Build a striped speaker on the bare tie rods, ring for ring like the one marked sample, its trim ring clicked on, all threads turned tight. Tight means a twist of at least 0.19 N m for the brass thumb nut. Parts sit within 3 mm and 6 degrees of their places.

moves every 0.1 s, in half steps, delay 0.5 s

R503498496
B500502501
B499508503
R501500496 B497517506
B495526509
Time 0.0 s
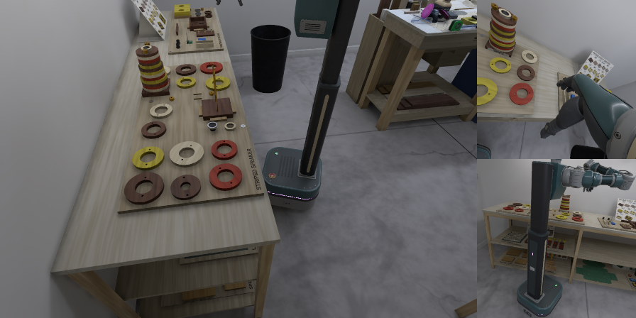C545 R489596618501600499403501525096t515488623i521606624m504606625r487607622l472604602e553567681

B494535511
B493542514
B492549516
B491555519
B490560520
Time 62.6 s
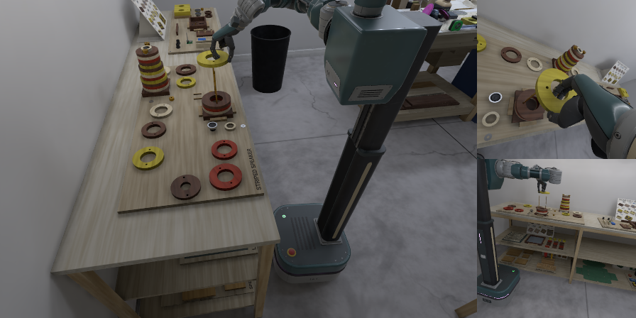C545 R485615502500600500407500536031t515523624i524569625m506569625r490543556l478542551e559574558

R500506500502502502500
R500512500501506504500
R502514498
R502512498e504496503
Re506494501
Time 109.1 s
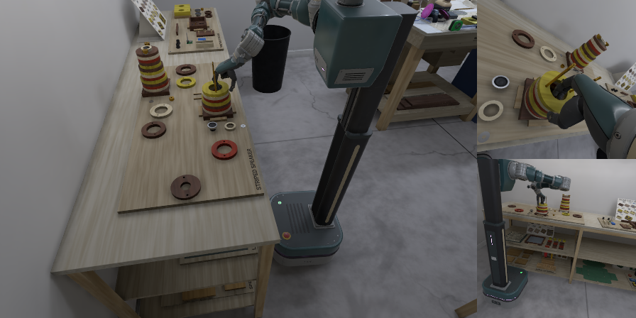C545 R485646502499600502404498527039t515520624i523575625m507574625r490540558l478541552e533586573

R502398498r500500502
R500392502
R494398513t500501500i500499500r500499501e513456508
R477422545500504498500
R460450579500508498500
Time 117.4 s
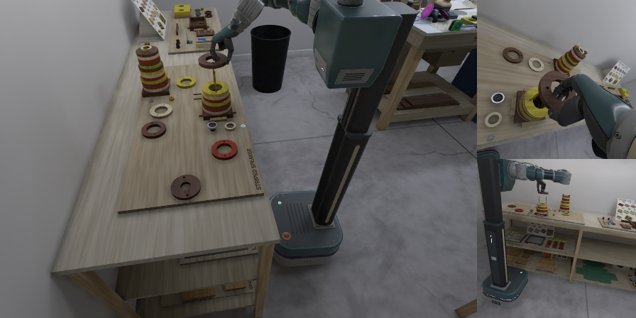C545 R484616501500600500407500536023t516529624i523567625m506567625r490543556l478542551e529574571

hold
hold
hold
R502508498502502500500
R503518496502506500500
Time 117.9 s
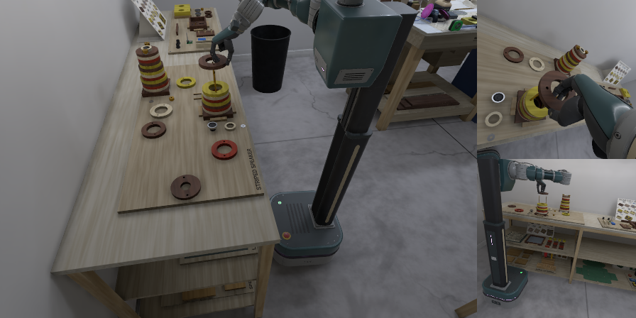C545 R484617501500600500407500536023t516529624i524567625m506567625r490543556l478542551e529574571

R501520496
R501514496
R503508496
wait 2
R502498498
Rt502522493m500490496
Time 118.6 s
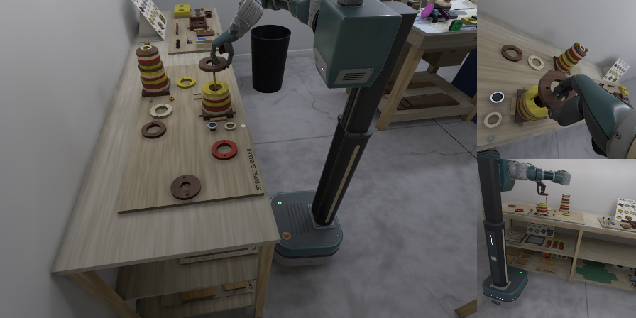C545 R484620501500600501408500538023t516529624i524567625m506567625r490543556l478542551e528576570

R503504496
R503508496
R503508496502500498500
R503506496
hold
R503500496t502524492m499489496
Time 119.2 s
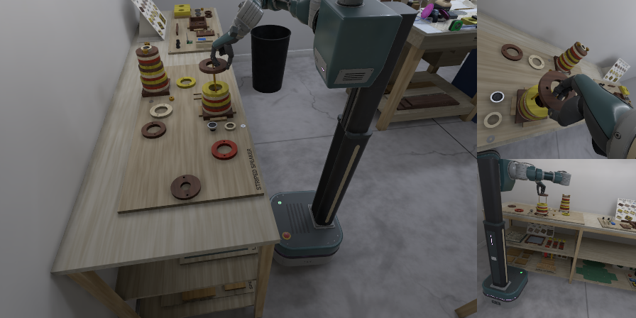C545 R484621501500600501408500538024t516529624i524567625m506567625r490543556l478542551e528576570

R500500498
R500500500
R504500501
R506500501
R507500497
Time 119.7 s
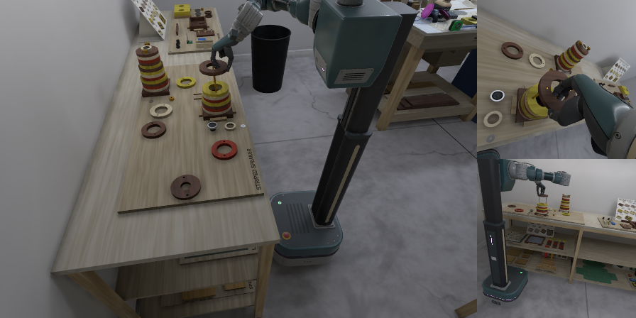C545 R485623501501600502408500538024t516528624i524567625m507567625r490543556l478542551e527577570

R505500495
R503502494
R503504496
hold
R502500498t503523492
hold
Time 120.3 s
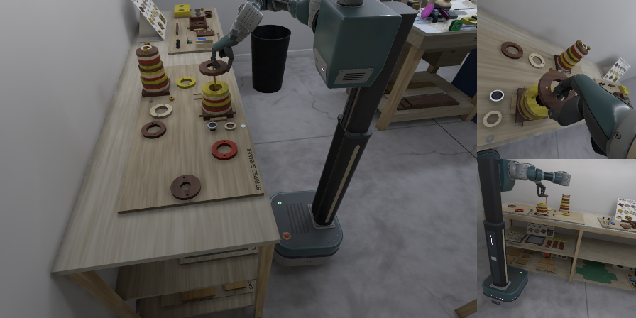C545 R485623501501600501408500538024t516529624i524567625m507567625r490543556l478542551e528577570

hold
R502532498
R502564498
R502578498
R503574496t502517495i498491498m499492497e506524503
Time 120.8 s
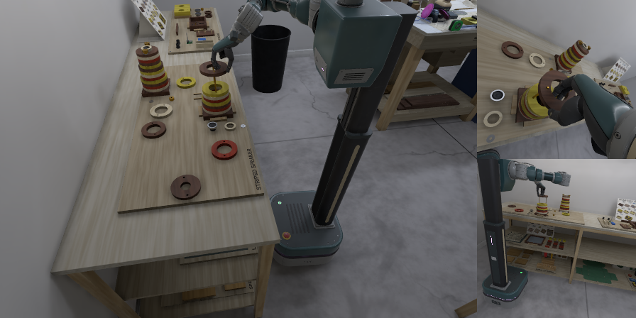C545 R485624501501600502408500538024t516529624i524567625m507567625r490543556l478542551e527578570

R503556496t501506498i499497499m500497499
R502536498500500502500t500499500i500501500m500501500
R502516498t500499500i501501500m500501500
Rt500498500i501502500m500502500
Rt500498500i500502500m500502500
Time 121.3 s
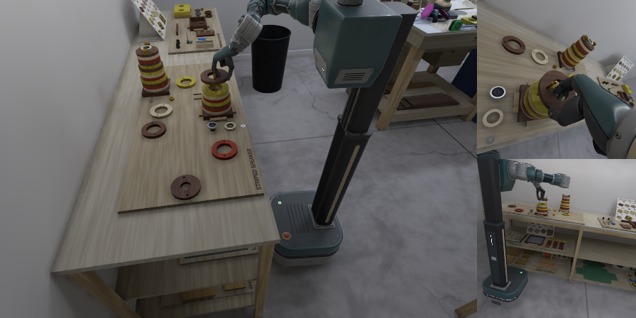C545 R485635501501600502408501538024t516529624i524567625m507567625r490543556l478542551e528582570

Rt500493500i500506500m500506500r500499501l500499501
Rt500492500i500507500m500507500r500497503l500500503
Ri500504500m500505500r500498506l500499504
Rt499497500r500499504
R502494498r500500503l501498504
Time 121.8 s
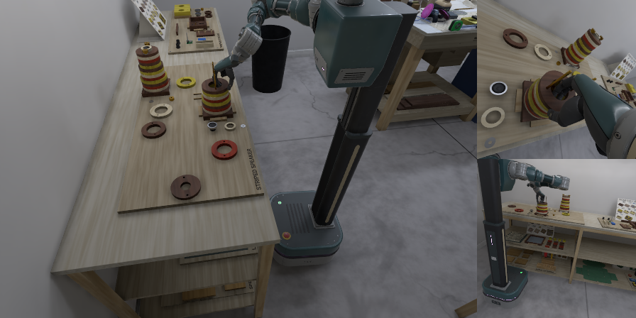C545 R485643501501600502408500538028t516526624i524569625m507569625r490543556l478542551e528585570

R502466498r500500502
R502434498l501499503
R504410499r500500502l500500502
R502400500t500502500i499497500m500497500r500500503l500500502
R495396507t500504500i499498500m500498500
